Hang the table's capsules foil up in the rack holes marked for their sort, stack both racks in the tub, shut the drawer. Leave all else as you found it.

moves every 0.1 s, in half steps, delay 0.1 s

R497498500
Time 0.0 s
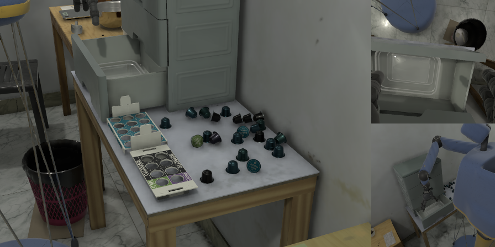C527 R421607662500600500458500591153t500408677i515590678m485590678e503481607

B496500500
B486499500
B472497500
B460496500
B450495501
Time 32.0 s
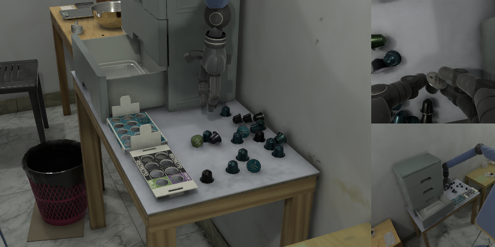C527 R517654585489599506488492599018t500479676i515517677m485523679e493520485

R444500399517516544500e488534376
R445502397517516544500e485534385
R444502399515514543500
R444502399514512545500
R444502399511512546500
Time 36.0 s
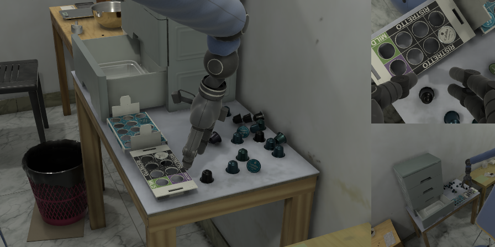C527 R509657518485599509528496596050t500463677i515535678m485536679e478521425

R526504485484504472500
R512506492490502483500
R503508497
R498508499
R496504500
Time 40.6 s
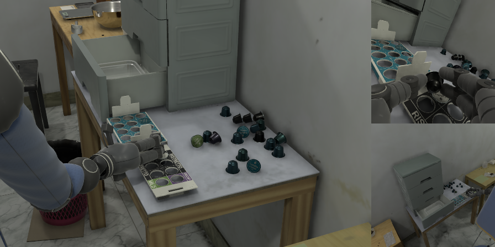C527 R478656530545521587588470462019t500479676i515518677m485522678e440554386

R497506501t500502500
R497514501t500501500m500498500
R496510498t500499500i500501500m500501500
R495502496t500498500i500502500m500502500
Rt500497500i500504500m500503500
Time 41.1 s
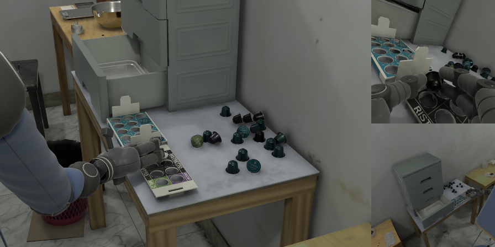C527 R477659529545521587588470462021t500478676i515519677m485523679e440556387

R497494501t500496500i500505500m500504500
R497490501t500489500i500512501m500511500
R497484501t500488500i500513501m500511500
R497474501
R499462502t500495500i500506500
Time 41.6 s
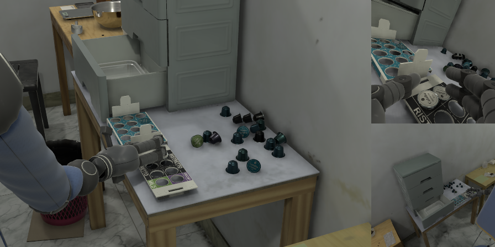C527 R477656529545521587587470462046t500465676i515532678m485535679e439554385

R501448503499500497500
R504442502492498492500e494456478
R515456500477494482500e498448480
R530478501460486471500
R542496502445478460500
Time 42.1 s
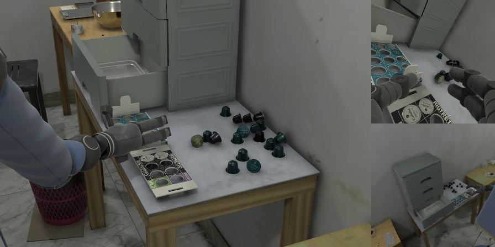C527 R481645529544530585584453473050t500463676i515535678m485536679e438542380

R550500504436472452500
R553502503434464451500
R554502501432460455500e524458510
R556502500433456457500
R556502500435450458500
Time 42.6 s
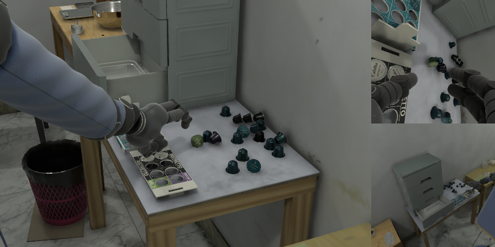C527 R496648529538560571551423538050t500463676i515535678m485536679e443532382

R555504499437444463500
R556502500438442468500e558476552
R558502500439438470500e567472562
R558502500442434474500e573472576
R558502500444432479500e575472585
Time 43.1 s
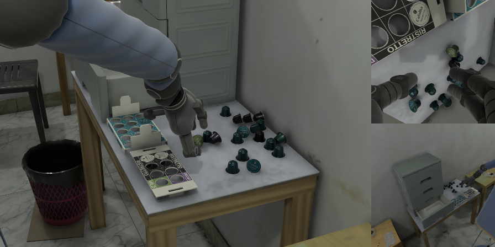C527 R513650528526584548489453588050t500463676i515535678m485536679e458525396

R558502500446430484500e579466598
R560500501448426489500
R560502501451424493500
R560502501453422498500e572462629
R559502503455422503500e571458646
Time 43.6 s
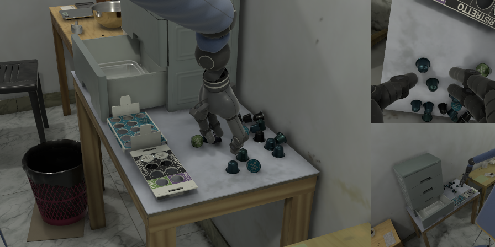C527 R530652526511598519426495567050t500463676i515535678m485536679e478515424

R559502505460422507500
R557504504463426511500
R552500506469434513500
R543504507475444513500
R524516505483462510500
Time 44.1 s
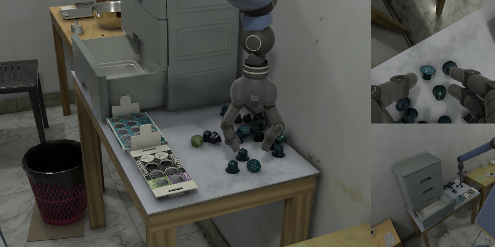C527 R545652525497600491400498507050t500463676i515535678m485536679e490508460

R509528504491482505500
R499530502e503538525
R497522501e501542507
R496512500e502530505
hold
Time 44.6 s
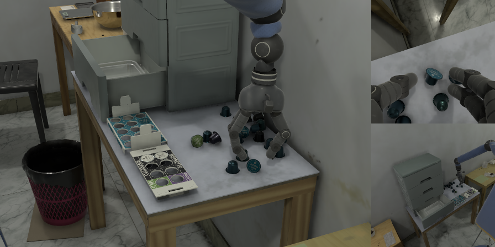C527 R547659526495599487400495499050t500463676i515535678m485536679e491515466

hold
R497496501
hold
hold
hold
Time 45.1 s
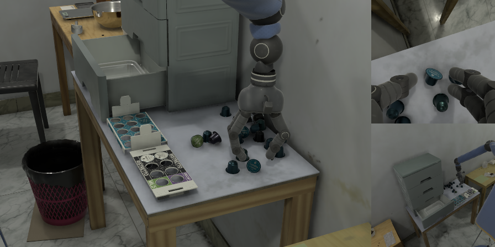C527 R547659526496599487400495499050t500463676i515535678m485536679e491515466

R498496499
hold
hold
R497518497510504496500t500502500i500498500m500496499
R496536494521508491500t500511500i500489500m500488499
R495536491520508493500t500512500i500488500m500487499
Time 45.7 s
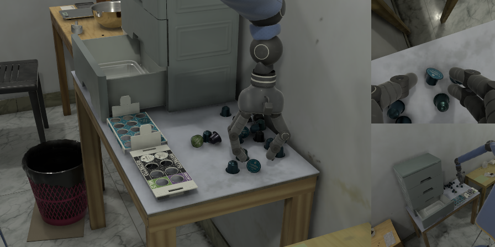C527 R547662525497600492400497501048t500464676i515534678m485534678e490518459

R497524497512504496500t500512500i500488500m500488500
R497512501505502498500t500501500i500499500m500499500
Rt500504499i500497499m500497499
Rt500501500i500499500m500499500
R498494499t500504500i500497500m500497500
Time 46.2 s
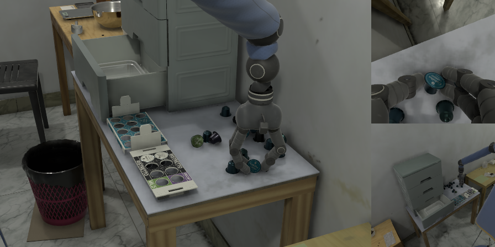C527 R547667525500600500400500504025t500476676i515523678m485523677e489520454

R498482499t500504499i500497500m500497500
R497466501i500497499
R495446502t500504499i500497499m500495499
R490436504
R474448515500496500500
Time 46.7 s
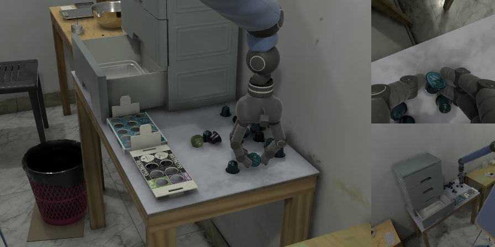C527 R546659525500600500400500504020t500478676i515519677m485522678e488515451

R452468532500490500500i500499500
R429486546499486502500t500504499i500499500m500495498e505490515
R413492557499484502500e508492523
R407496561500484500500e508498523
R403498562500482500500
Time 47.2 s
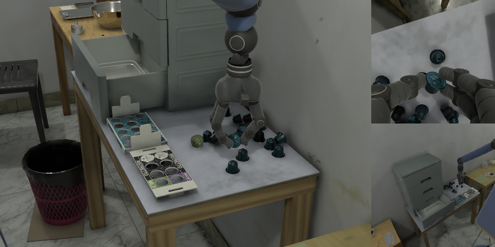C527 R529653536500600500400500493019t500479676i515518677m485522678e489511453

R404496560499482502500
R406496560499484502500
R405498562502482501500
R405498562502482501500e509506545
R406496561499484502500e509502556
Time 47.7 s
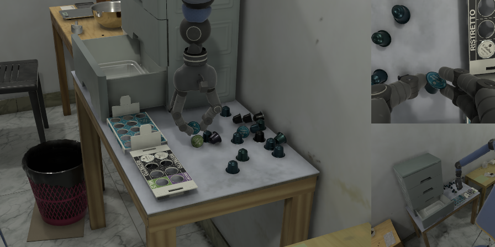C527 R503653553501600500403501476019t500479676i515518677m485522678e491512463

R407496561499484502500e509506558
R405498562500482500500
R404498560500482500500
R406494560501482503500
R408496561499482502500e502512572
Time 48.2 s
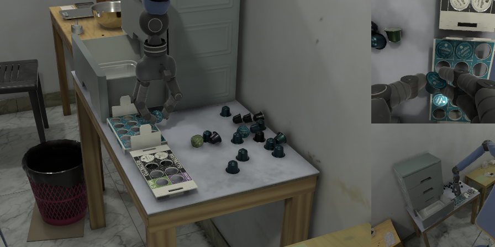C527 R478653570501600500408501460019t500479676i515518677m485522678e493514480

R419498555500486500500e501504572
R431500545500488500500e499510554
R457510525e499520530
R480518511501496503500e499516513
R492520503e499516502
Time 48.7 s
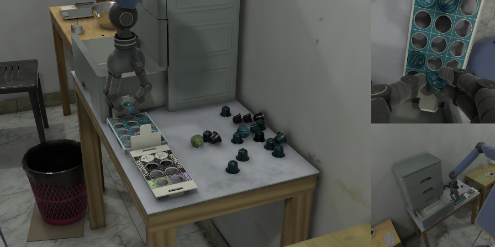C527 R460655582500600500413500450019t500479676i515518677m485522678e493516494

R497516501
hold
hold
hold
hold
